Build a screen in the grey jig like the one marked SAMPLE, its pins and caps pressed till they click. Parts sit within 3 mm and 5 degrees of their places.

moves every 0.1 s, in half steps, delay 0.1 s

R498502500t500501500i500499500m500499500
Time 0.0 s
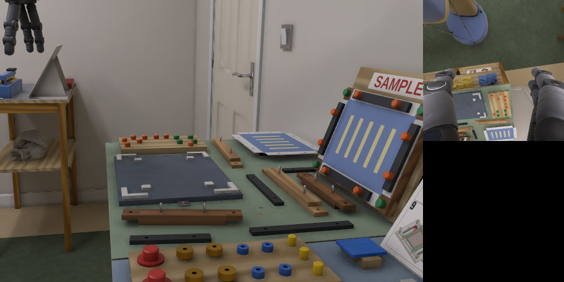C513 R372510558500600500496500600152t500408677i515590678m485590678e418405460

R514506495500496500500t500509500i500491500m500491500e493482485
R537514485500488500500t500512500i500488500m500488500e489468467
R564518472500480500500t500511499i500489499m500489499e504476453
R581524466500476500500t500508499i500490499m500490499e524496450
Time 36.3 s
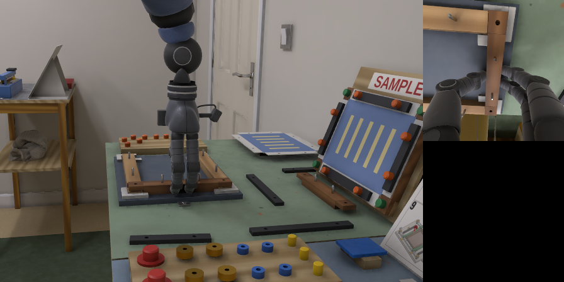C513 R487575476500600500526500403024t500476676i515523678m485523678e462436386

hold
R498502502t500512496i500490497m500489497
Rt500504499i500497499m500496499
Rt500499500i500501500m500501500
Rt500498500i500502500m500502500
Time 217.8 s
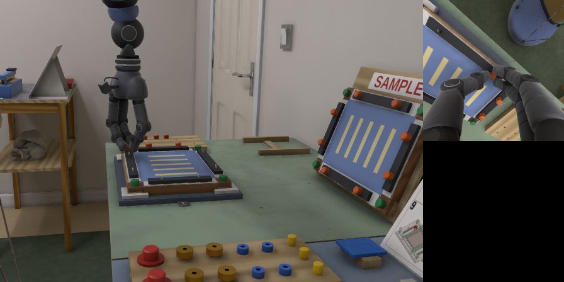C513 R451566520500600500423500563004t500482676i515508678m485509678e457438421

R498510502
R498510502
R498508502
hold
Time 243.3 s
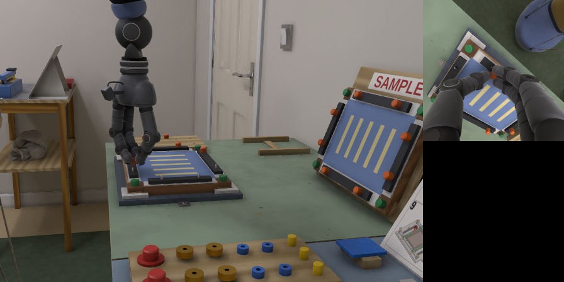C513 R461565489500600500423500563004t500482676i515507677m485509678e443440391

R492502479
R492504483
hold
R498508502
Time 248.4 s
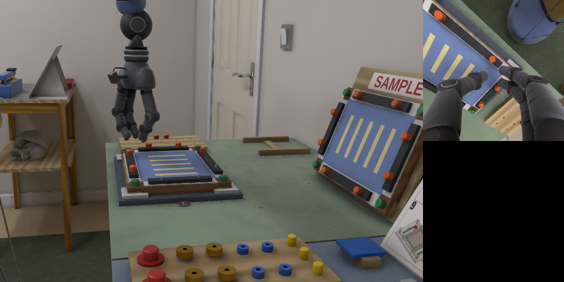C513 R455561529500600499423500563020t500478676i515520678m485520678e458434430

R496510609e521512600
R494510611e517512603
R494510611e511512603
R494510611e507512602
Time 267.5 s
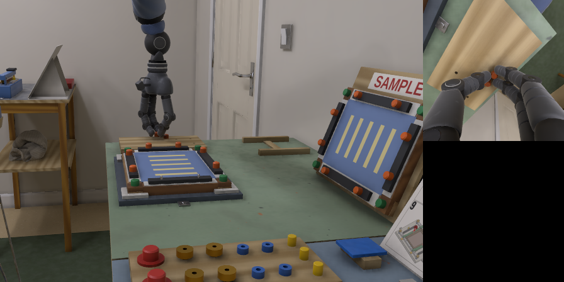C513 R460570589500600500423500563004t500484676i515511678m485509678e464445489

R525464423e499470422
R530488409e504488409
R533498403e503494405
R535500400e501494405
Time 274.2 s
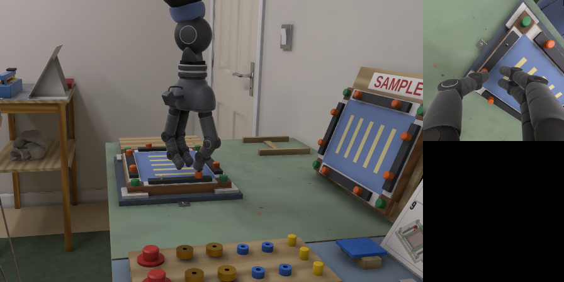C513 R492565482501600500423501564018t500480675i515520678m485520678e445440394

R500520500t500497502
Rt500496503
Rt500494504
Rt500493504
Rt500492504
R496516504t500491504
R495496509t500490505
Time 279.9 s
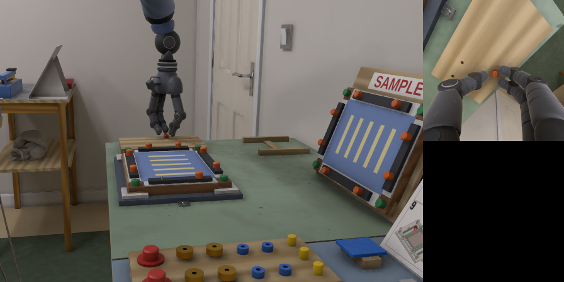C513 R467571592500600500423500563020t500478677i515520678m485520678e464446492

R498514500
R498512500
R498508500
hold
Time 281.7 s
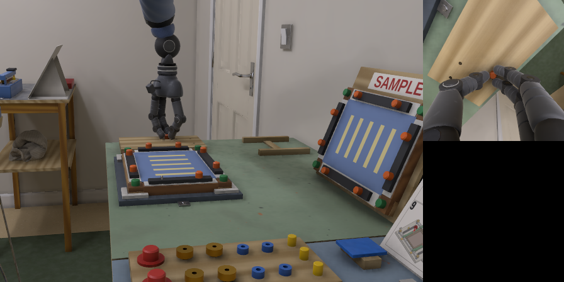C513 R467574592500600500423501563006t500480676i515509678m485508678e464448492

hold
hold
R496484500m500499500
R495462494t500502500e493472487
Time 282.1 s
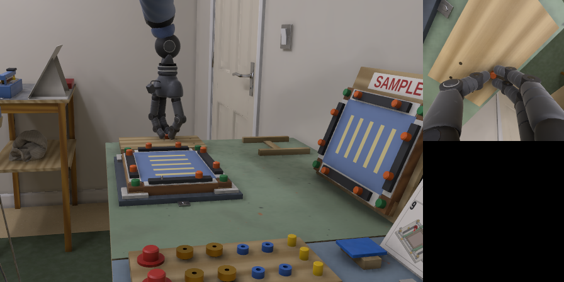C513 R467574592501600500423501564005t500481676i515509677m485507677e464448492

R499446472e493458463
R503446444e496458438
R508464417m500498499e502470415
R509488401t500502499e505484403
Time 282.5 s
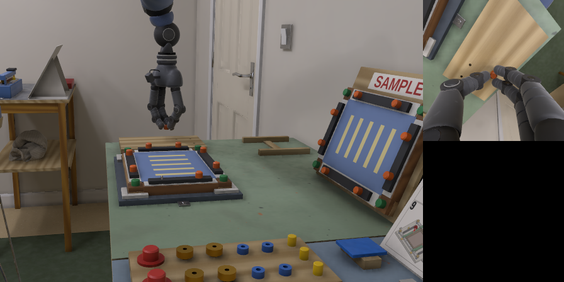C513 R467564586501600500423500563004t500482676i515509677m485507678e463440485

R508500395e503492399
R510500393m500499500e501494398
R508500395e497494402
R508502395e493494400
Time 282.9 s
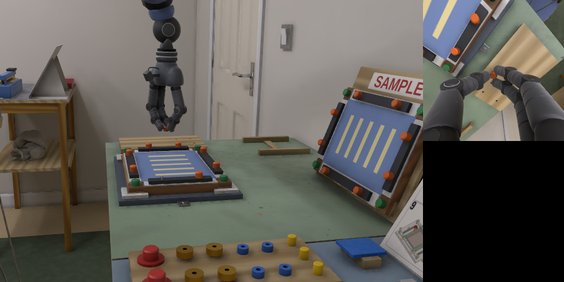C513 R469562564500600500423500563004t500482676i515509677m485507677e464438463

R509502397e489496403
R509502397e485498403
R509502397e481496403
R509502397e477498406
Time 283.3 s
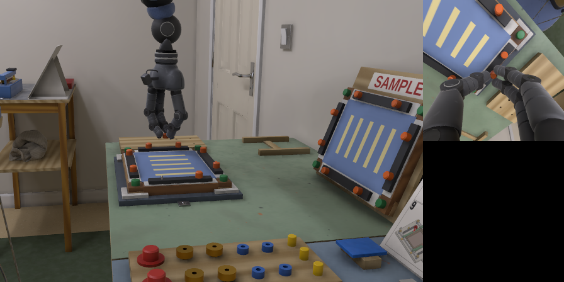C513 R472562541500600501423500563004t500482676i515509677m485507678e461437441

R508500395e473498404
R509500397e469500404
R508502395e465502405
R509502397e464504409
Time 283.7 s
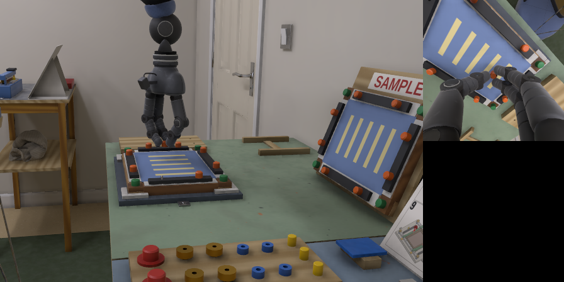C513 R474562518500600501423500563004t500482676i515509677m485507678e456437419

R508500395e460504409
R508500395e456504410
R509502399e454508414
R507504403e455510422
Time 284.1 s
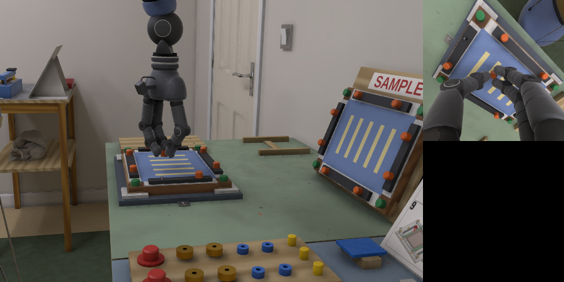C513 R476562495500600501423500563004t500482676i515509677m485507678e447438399

R505510423e464512439
R503512445e476512458
R502510474e488506481
hold
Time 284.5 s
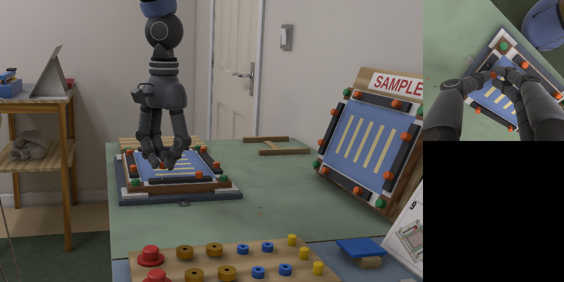C513 R478564478500600501423499563004t500482676i515509677m485507678e439440385

hold
hold
hold
hold
hold
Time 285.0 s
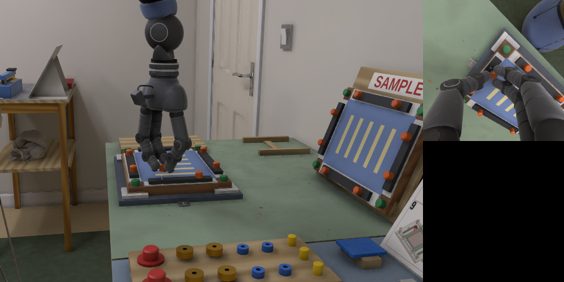C513 R478565477500600500423500563004t500482676i515509677m485507678e439440384

hold
R498500504i500499500m500498499
hold
hold
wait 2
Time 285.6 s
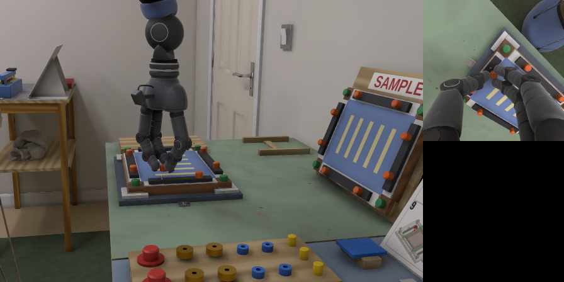C513 R478565477500600500423500563004t500482676i515510678m485507677e439440385

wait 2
R497502490
R494504480
R495504484
R497504494
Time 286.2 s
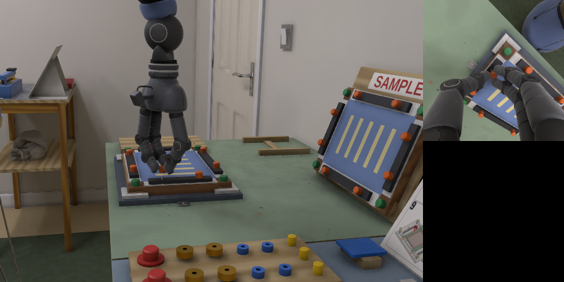C513 R478565475500600500423500563004t500482676i515510678m485507677e438441383

R500508502
R498510502
R498510502
R498508500
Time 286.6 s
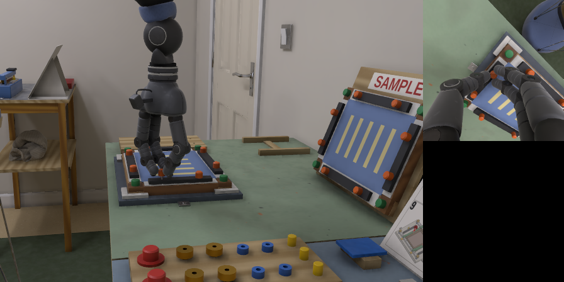C513 R478567474500600500423500563004t500482676i515510678m485507677e438442382

R498506502
hold
R498502502
hold
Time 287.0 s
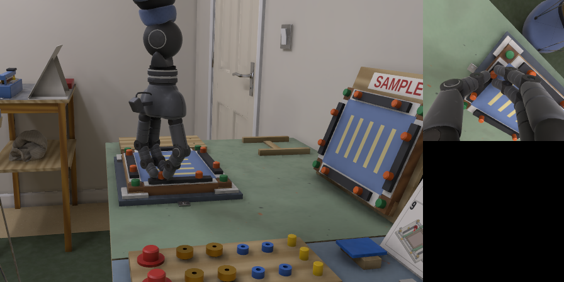C513 R478568474500600500423500563004t500482676i515510678m485507677e438442382

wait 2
Rt500501500m500499500
Rt500499500i500499500m500499500
Rt500498500i500502500m500502500
Rt500497500i500503500m500503500
Rt500496500i500505500m500505500
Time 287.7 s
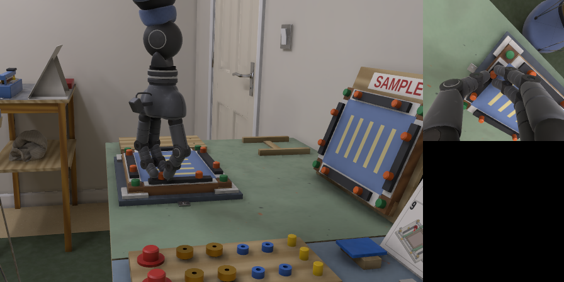C513 R478568474500600500423500563005t500481676i515510678m485507678e438443382

Rt500495500i500510500m500511500
Rt500498500m500511500
Rt500501500
Ri500502500
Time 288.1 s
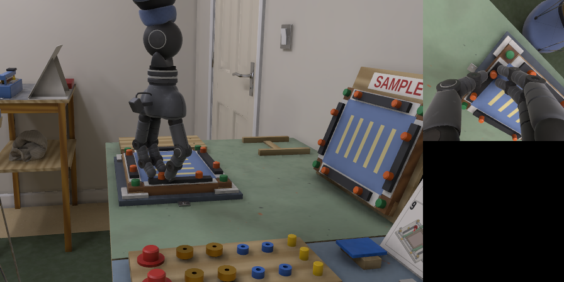C513 R478568474500600500423500563019t500476676i515518678m485516677e438443382

hold
hold
hold
R498486502
R496472504
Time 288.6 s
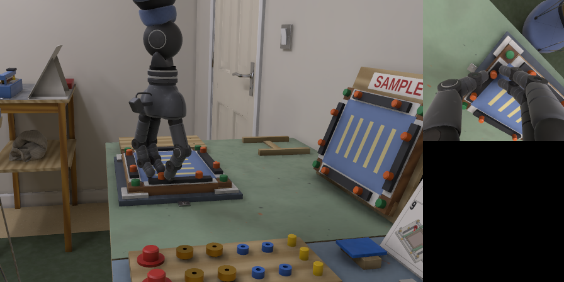C513 R478568474500600500423500563020t500478676i515521678m485520678e438443382

R487474509
R477488516
R476498518
R477504516e503492508
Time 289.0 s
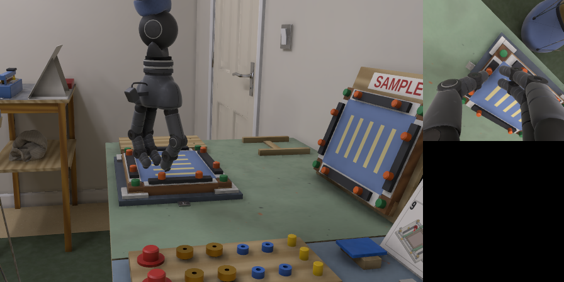C513 R475563476500600500423500563020t500478676i515521678m485520678e437440382

R487512509e505500506
R496518504
R502520500
R502520500
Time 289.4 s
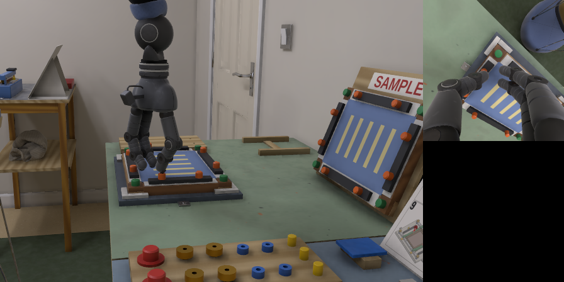C513 R473565477500600500423500563019t500479676i515521678m485520678e438440384

R500520500
Rt500496502
Rt500495503
R496518502t500494504
Rt500493504
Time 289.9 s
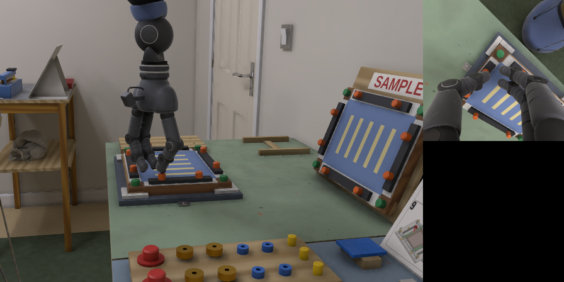C513 R474566477501600499423502564016t500482674i515521678m485520678e439441384

Rt500493504
R496516502t500486504i500505500m500505500
R496496502t500475504i500514500m500514500
R496474502t500465503i500519500m500519500
R491448507t500471500e479470494
R483430516t500495499m500509500e478456500
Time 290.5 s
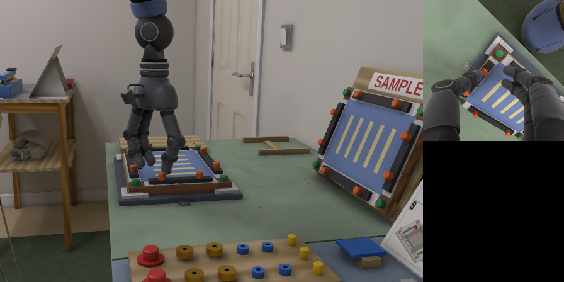C513 R473564477500600499423501563050t500460678i515532678m485532678e438440384

R476428522t500507499
R472432527t500510499
R470436529
R470438529e485458513
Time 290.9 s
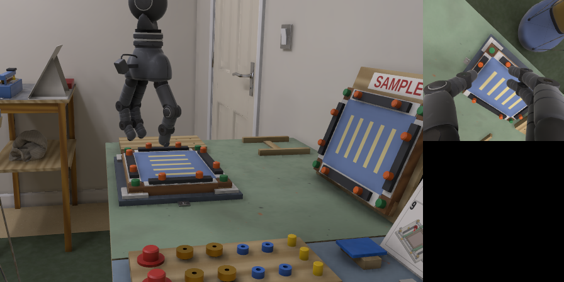C513 R469549481500600500423500563062t500456677i515540678m485540678e434431384

R474448526e485460513
R480458520e483458516
R487478511e487472509
hold
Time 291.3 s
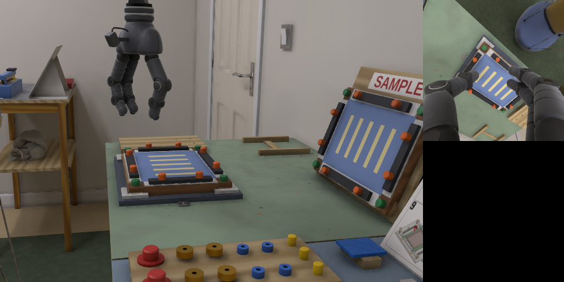C513 R464537486500600500423500563060t500458676i515540678m485541678e430422387

hold
hold
hold
hold
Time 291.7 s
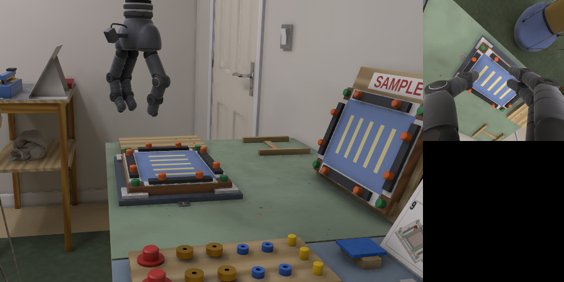C513 R464536486500600500423500563060t500458676i515540678m485541678e430420388

hold
hold
hold
hold
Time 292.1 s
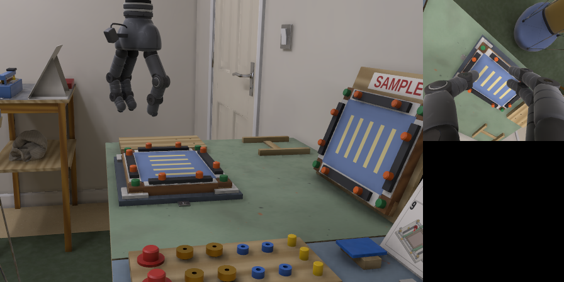C513 R463536486500600500423500563060t500458676i515540678m485541678e430420388

hold
hold
hold
hold
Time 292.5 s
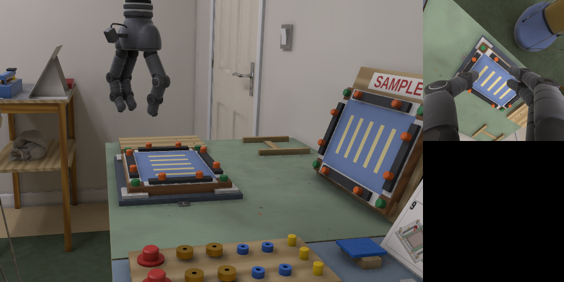C513 R463536486500600500423500563060t500458676i515540678m485541678e430420388

done
